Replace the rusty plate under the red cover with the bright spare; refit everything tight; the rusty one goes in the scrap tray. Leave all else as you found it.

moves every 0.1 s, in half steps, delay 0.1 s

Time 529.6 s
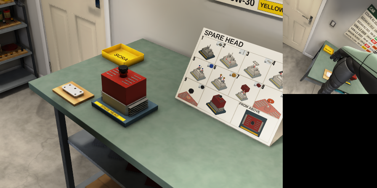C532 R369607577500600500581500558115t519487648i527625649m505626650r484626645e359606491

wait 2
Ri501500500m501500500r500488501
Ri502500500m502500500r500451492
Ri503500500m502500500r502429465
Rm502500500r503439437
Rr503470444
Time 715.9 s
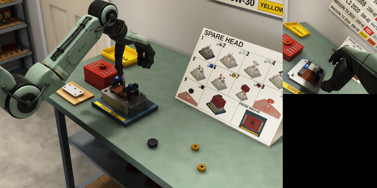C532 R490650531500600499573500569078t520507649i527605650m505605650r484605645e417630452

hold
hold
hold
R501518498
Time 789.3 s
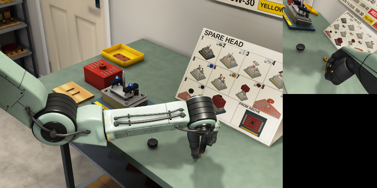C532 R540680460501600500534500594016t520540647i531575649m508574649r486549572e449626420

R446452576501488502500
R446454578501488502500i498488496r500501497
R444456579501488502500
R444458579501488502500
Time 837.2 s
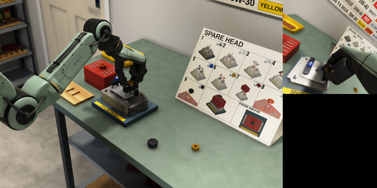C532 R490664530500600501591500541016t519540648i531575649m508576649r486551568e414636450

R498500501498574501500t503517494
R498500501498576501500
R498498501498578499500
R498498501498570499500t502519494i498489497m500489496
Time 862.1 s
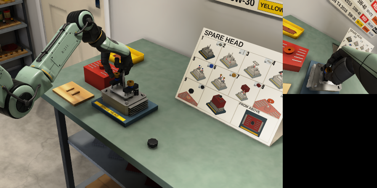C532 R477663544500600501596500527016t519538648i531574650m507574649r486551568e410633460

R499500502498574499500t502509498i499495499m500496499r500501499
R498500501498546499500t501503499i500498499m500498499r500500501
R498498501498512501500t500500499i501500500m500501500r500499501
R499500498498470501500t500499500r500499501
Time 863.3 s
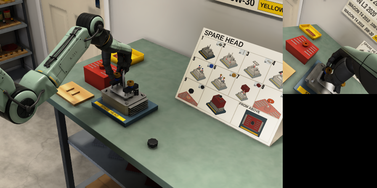C532 R477663544501600500561500579027t519534648i531580649m507580650r486550569e414636453

R502500499501430502500t501498500r500499507
R502500499501428502500m501501500r500500506
R502500499501428502500t500502500i500497500m500497500r500500505
R504500499501426502500t500504500i500495500m500495500r500500503
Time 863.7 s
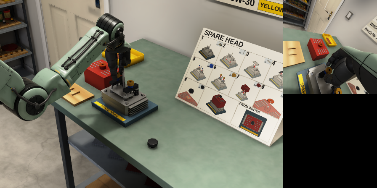C532 R477663544501600500504500600028t520532648i531580650m508580650r486548579e424631454

R502500499501434502500i500495500
R500498500501464502500t500503500i500496500m500497500
R500500500499490502500t500503501m500501500
Rt500504499i500497499m500497499r500500499
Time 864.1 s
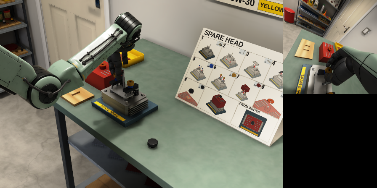C532 R477663544500600500473500596020t520536648i531575650m508576650r486548580e431626458

Rt501513496i499493498m499493497r500500497
R500500500500500500500t502521492i498489496m499489495r500500496
hold
R500498500500510500500t502522493i498488496m500488496r500500497
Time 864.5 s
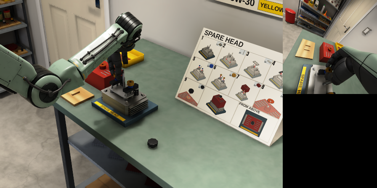C532 R477663544500600500473500596016t520539648i531573649m508574649r486548576e431625458

R500498500500540500500r500500497
R499498498500566500500r500500497
R498498499500572500500t502521493i498490497m499490496r500501497
R498500501499572498500t502517494i498491497m499491496r500501497
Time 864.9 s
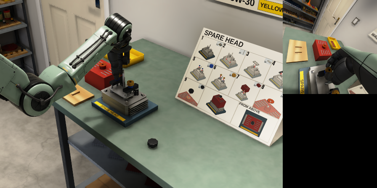C532 R477663544499600500514500599016t519539648i531573649m508574650r486549573e423632453

R498500501499572498500t502514496i499492498m500492497r500501497
R498500501500570500500t502512496i499493498m500493497r500501497
R498500501500568500500t501512497r500501497
R498500501499568498500t501511497i499494498m500494498r500501498
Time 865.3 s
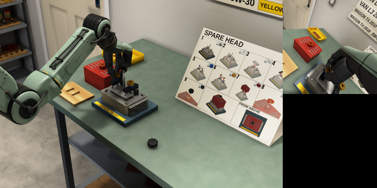C532 R477663544499600501564500577016t520538648i531573650m508574650r486550569e414635453

R498500501498570499500t501510497r500502499
R498500501498570499500
R498500501498570501500
R498500501498574501500i499495499
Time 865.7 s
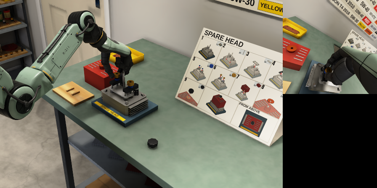C532 R477663544500600501594500534017t519538648i531573650m508574650r486552568e410634459

R498500501498578501500t501511497
R498500501498560499500t501506499i499497499m500497499
R498500501498528499500t499500500i500500499m500499500
R498500501498490501500t500499500i500501500m500501500
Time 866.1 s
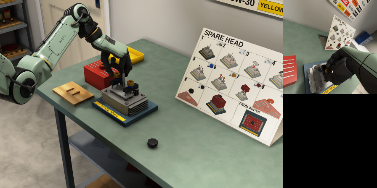C532 R477663545501600501600499492018t519537648i531574650m508575650r486552568e410629467

R498500499498452501500i500501500
R499500498498430501500t501499500i500501500m500501500
R499500498500426500500t500499500i500501500m500501500
R499500498502428501500t500496500i500503500m500504500
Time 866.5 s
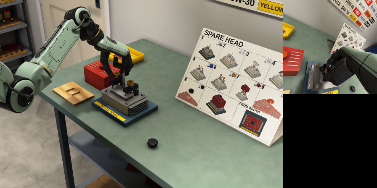C532 R477663544500600499593500537021t520536648i531576650m508576650r486552568e410634459

R500500500501430502500
R501500498500430500500t500499500
R501500498502430499500t500499500i500502500m500502500r500498504
R502500499502432501500r500499506
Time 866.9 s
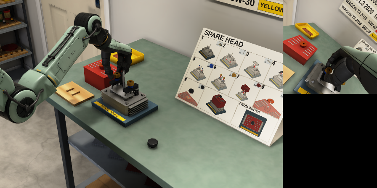C532 R477663544501600499561500580027t519533648i531579650m508580650r486552568e414636453

R502500499501432502500i499501500r500499506
R502500499501430502500r500499506
R502500499501428502500i499498500m500498500r500498507
R504500499501426502500t500503501i500495500m500494500r500498505
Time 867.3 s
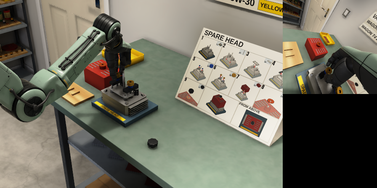C532 R477663544501600500511500599028t519533648i530580650m508581650r487549577e423632453

R502500499499426502500i500495500
R502500499499448502500t500504501i500496500m500495500
Rt500501499i500499499m500499499
R499498498501518502500t501508498i500496499m500496498r500500499
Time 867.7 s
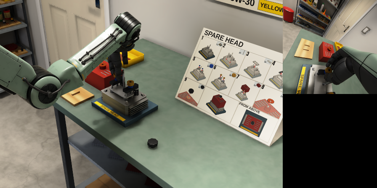C532 R478663544501600500474500597021t520535649i531576650m508575650r486548580e431626458

R498500499501554502500t501515495i499492498m499493497r500500496
R498498499500572500500t502520493i498489497m499490496
R498498499500574500500t503521493m499490496r500500496
R498500501500572500500i498488496m500489496r500500497
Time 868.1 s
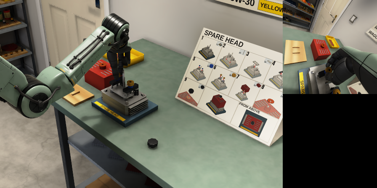C532 R477663544499600500521500598016t519539647i531575650m508574649r487549576e421633453

R498498501499572498500r500500497
R498498501499570498500t503518494r500501497
R498500501499568498500t503517495i498490497m499490496r500501497
R498498501499570498500t503515495i498491497m499491496r500501497
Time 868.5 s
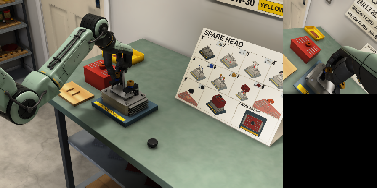C532 R477663544500600500568500573016t519539648i531574650m508574649r486549572e413636453

R498498501498570501500t503514496m500492497r500501497
R499500502498572501500t503513496i499492497r500501497
R498498501498574499500t503512497m500493498r500501498
R498498501498576499500i499493498r500502498
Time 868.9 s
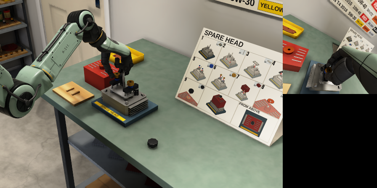C532 R477663544500600501596500526017t519538648i531574650m508574650r486551568e410633460

R499500502498572499500t502510498i499494499m499495498r500501499
R499498502499546498500t500503499i499498499m500498499r500500501
R498498501500512500500t499500500i500501500m501501500r500499501
R498500501498470501500m501501500r500499501
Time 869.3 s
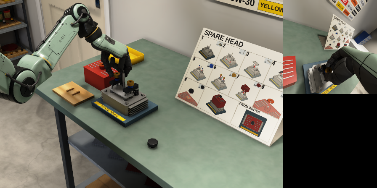C532 R477663544500600501600500493019t519537648i531575650m508575650r486551568e410629467

R499500498498438501500t500499500i500501500
R499500498500426500500m500501500
R499500498500428500500t500497500i500503500m500503500
R500500500501430502500t500497499m500504499
